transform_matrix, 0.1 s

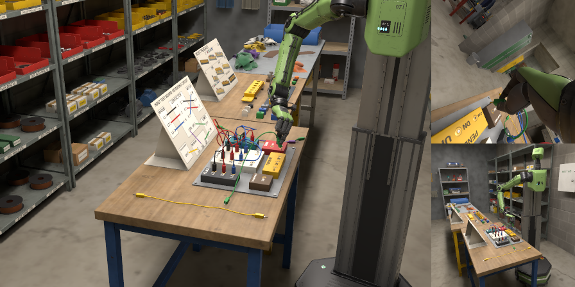R 183 -329 942, 52 2 -86, 59 71 38, 2, tips 14 35 125, 16 57 126, 7 46 62, -10 43 56. Base. Camera 1794 369 1676, -78 -48 -40, -53 85 1
matrix: -0.618 0.592 0.518 0.183 0.701 0.713 0.021 -0.329 -0.357 0.376 -0.855 0.942; gripper: 0.002; thumb: 0.014 0.035 0.125; index: 0.016 0.057 0.126; middle: 0.007 0.046 0.062; ring: -0.010 0.043 0.056
base: 0.000 0.000 0.000

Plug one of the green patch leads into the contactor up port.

matrix: -0.664 0.495 0.560 0.149 0.594 0.804 -0.006 -0.367 -0.454 0.328 -0.829 0.937; gripper: 0.000; thumb: 0.015 0.050 0.120; index: 0.018 0.043 0.121
